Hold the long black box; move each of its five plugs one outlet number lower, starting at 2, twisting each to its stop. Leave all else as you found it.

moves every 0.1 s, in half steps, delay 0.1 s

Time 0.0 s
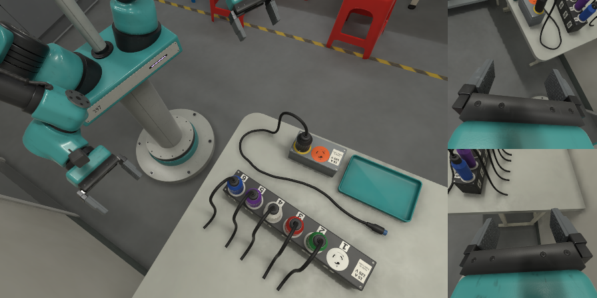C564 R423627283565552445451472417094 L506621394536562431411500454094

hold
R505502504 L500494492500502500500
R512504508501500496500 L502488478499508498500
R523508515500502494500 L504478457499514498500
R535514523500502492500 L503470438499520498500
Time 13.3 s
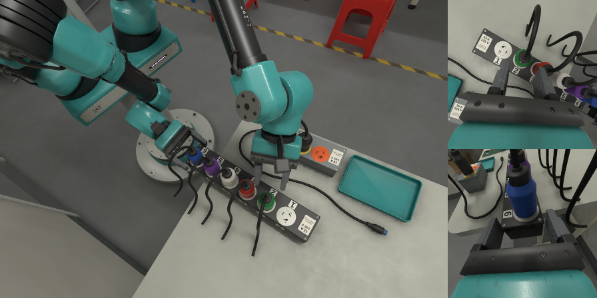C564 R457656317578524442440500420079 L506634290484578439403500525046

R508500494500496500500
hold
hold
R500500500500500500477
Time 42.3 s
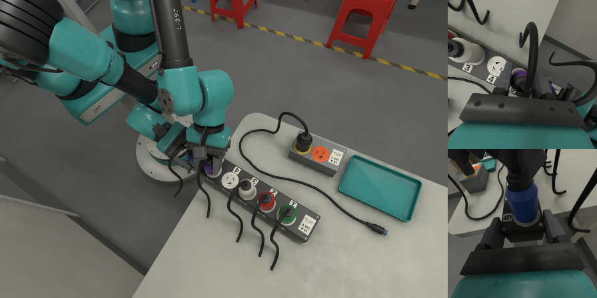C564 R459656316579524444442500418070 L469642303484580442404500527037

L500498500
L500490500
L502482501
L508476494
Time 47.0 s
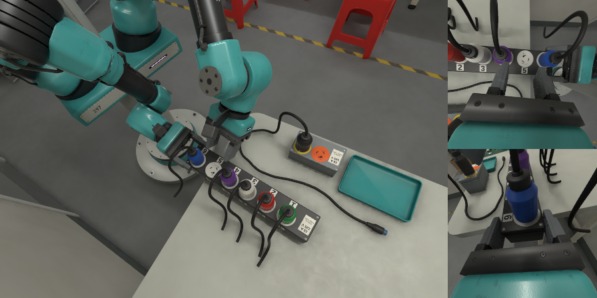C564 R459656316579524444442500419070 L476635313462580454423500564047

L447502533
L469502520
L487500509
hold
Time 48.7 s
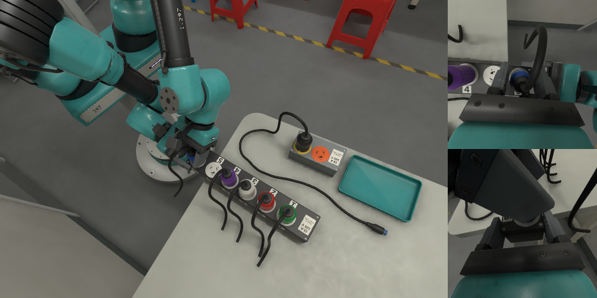C564 R459656316579524444442500419070 L456644312463581454422500563047

hold
hold
hold
hold
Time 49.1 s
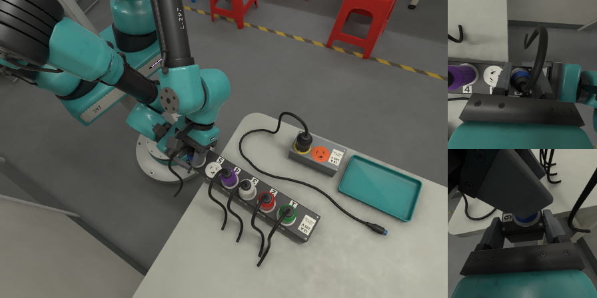C564 R459656316579524444442500419070 L456644312463581454422500562037

hold
L500500500500486500500
L502500499500470500500
L504500499500462500500
R500500500 L504500499500462500500
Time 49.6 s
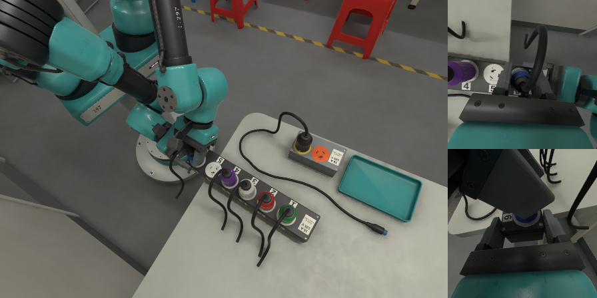C564 R459656316579524444442500418070 L457644312468581450416500554037

L504500499500462500500
L502500499500464500500
L502498501500478500500
L499494502
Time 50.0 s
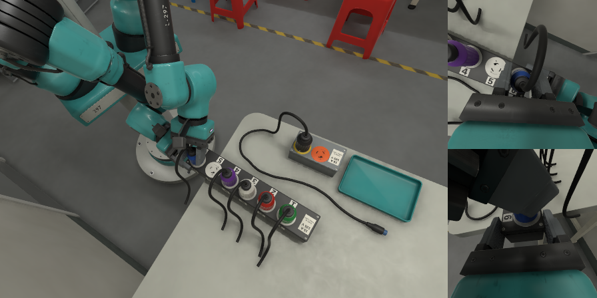C564 R459656316579524444442500418070 L458644311482581443405500530037

L500490500
L500488500
hold
hold
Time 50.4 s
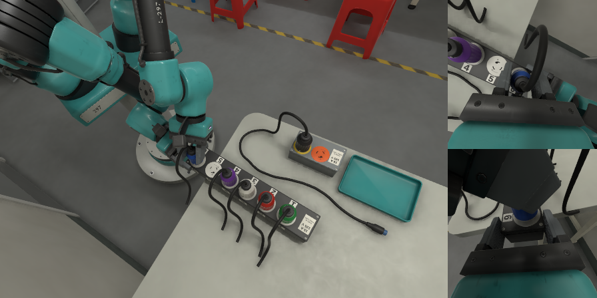C564 R459656316579524444442500418070 L458642311484581443404500527037

hold
L499490502
L500480500
L508476494
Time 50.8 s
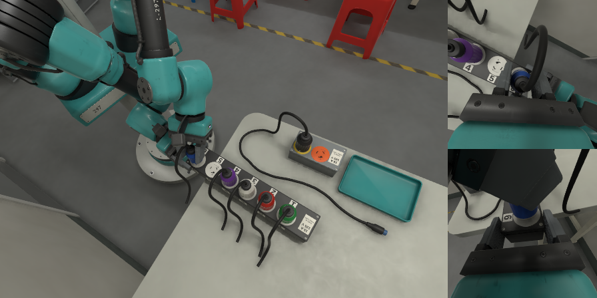C564 R459656316579524444442500418070 L458641311484580443404500527037

L518476487500502500500
L528484481
L536494477
L538500476
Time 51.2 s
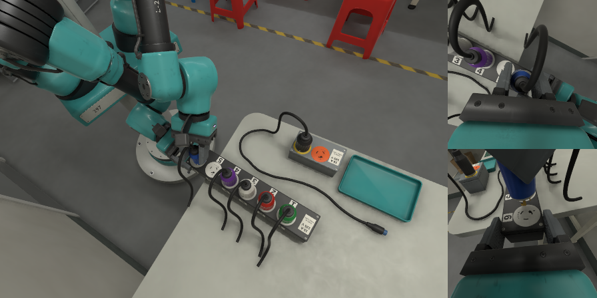C564 R459656316579524444442500418070 L462637308484581443404500528037

L534502476500502500500
L523510484
L510514493
L505508497
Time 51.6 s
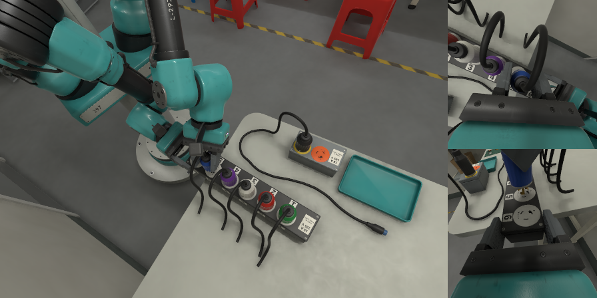C564 R459656316579524444442500418070 L469638304483581443404500529037

hold
L500500500
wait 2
L498502499
L499506498
L501510498
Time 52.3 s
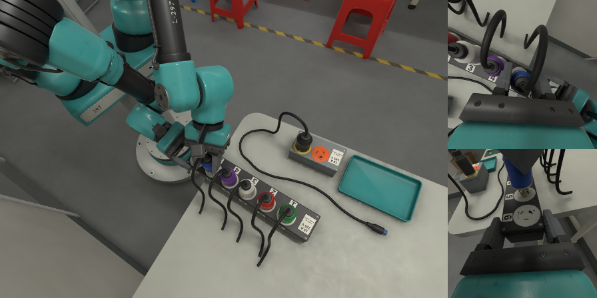C564 R459656316579524444442500418070 L469639304483581443404500528037

L500514500
L500516500
L500518500
L500514500
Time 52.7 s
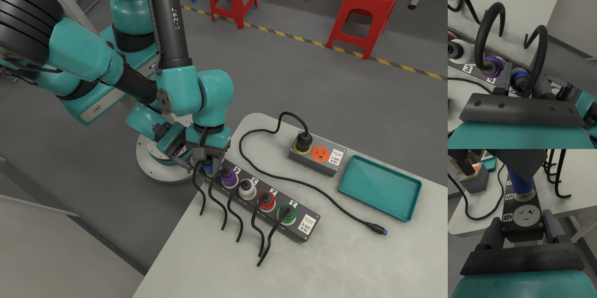C564 R459656316579524444442500418070 L469642303483581443404500528037

L500512500500504500500
L498508501500516500500
L496506501500530500500
L496506501500538500500
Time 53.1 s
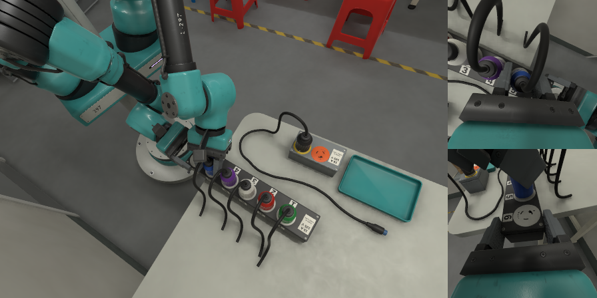C564 R459656316579524444442500418070 L469644303480581444406500533037

L495506503500540500500
L495506503500540500500
L496504501500536500500
L498500501500524500500
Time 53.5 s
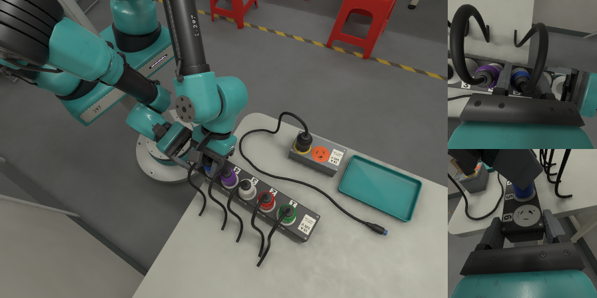C564 R459656316579524444442500418070 L468644304466581452418500558037

L500496500
L500496500
hold
hold
L500496500499504502510
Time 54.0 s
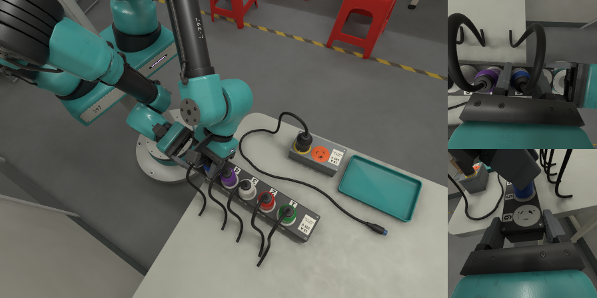C564 R459656316579524444442500419070 L468644304462581455424500565037

L500496500499504502507
L499500502500502500500
L500500500
L505494506
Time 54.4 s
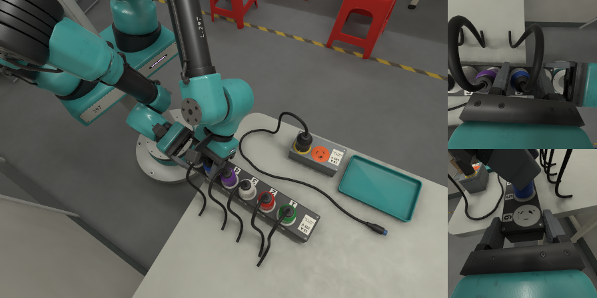C564 R459656316579524444442500419070 L467644304461580455425500566044

L515482519
L527466535
L539448547
L542432550
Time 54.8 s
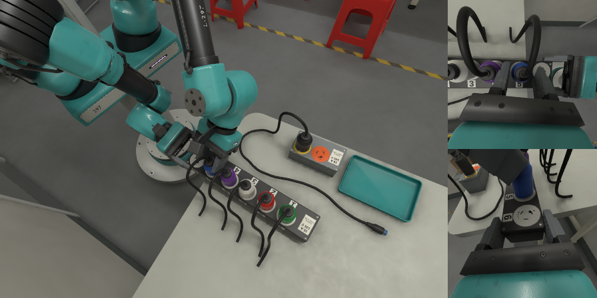C564 R459656316579524444442500418070 L471640308461580455425500566044

L539424545
R507500496 L535418539500500500526
R518500487 L532418534
R535500473500502500500 L527426529
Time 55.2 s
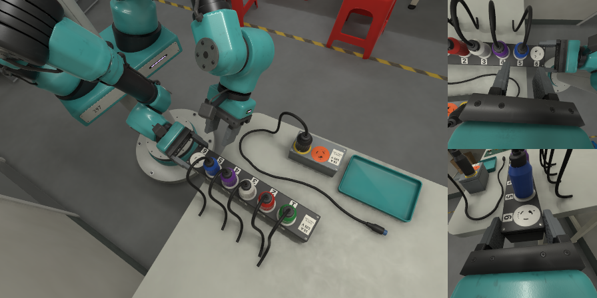C564 R459656316579524444442500418070 L479623318461580455425500566045

R551500461 L523442521
R561502453500504500500 L513466512
R564502450500504500500 L505486506
R562502449500504500500
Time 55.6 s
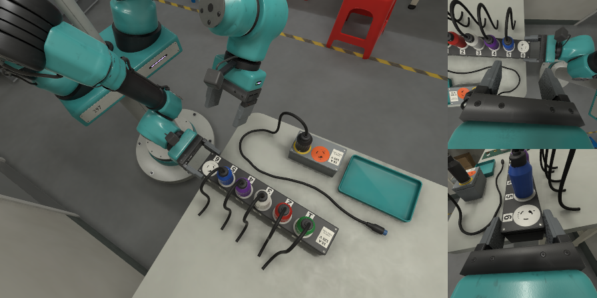C564 R470656308579524443442500419070 L484611323461580455425500566070

R562502451500504500500
R553502461500504500500
R540502470
R524502482
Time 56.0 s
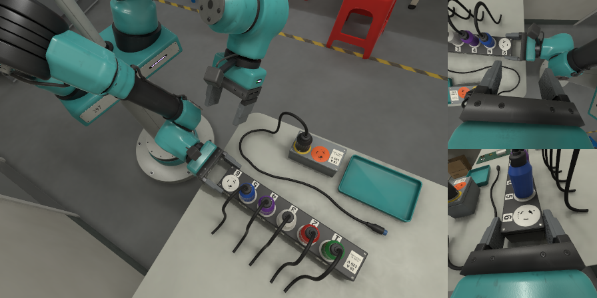C564 R483656297577524441439500421070 L484610323461580455425500566070

R510502493
hold
hold
R500502500500500500520
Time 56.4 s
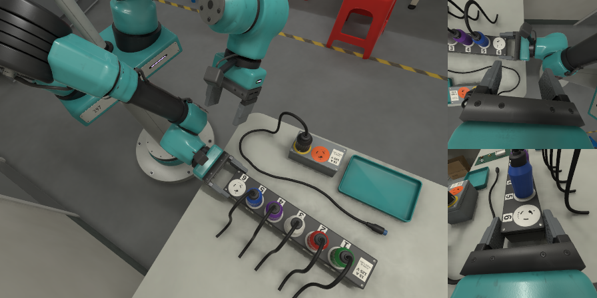C564 R486656295577524441439500421070 L484610323461580455425500566070

hold
hold
L500498500
hold
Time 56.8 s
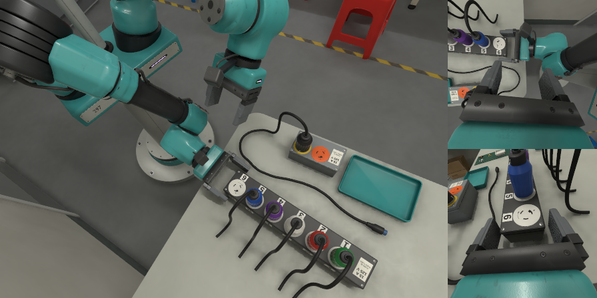C564 R486656295577525441439500421090 L484610323461580455425500566070

hold
R489496509
R471490523
R452478536
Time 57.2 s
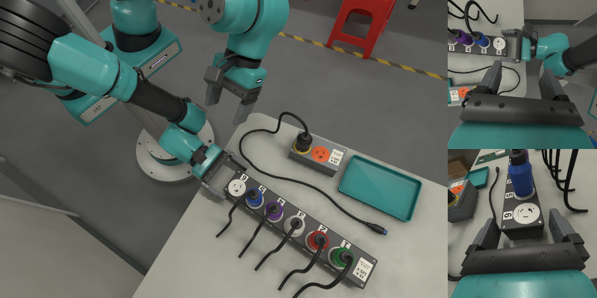C564 R484655296577524441439500421090 L484610323461580455425500566070

R439462545
R440454543
R451456534
R469468522
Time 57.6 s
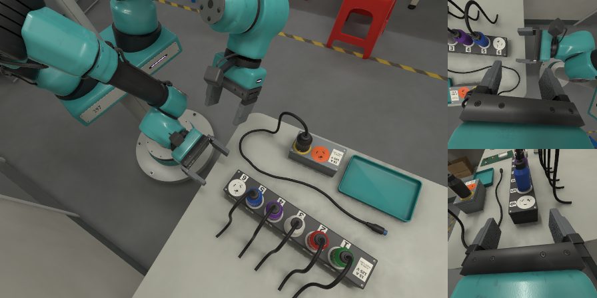C564 R472647305577525441439500420090 L484610323461580455425500566070

R487486509
R498496501
hold
hold
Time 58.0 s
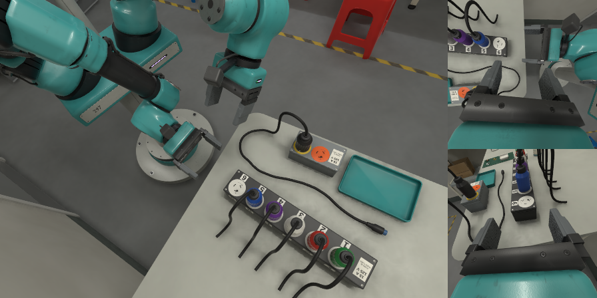C564 R469644307577525441439500421090 L484610323461580455425500566070

hold
hold
hold
hold
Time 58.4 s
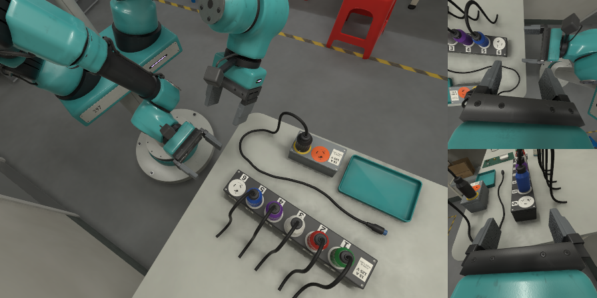C564 R469644307577525441439500421090 L484610323461580455425500566070

hold
hold
hold
hold
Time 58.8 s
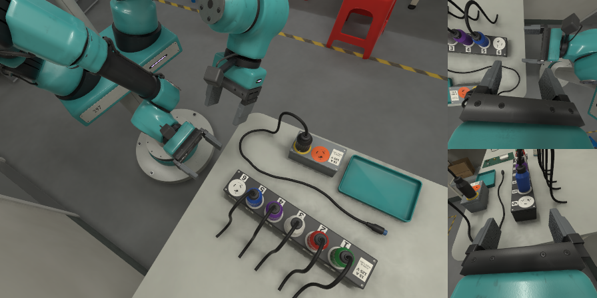C564 R469644307577525441439500421090 L484610323461580455425500566070

done
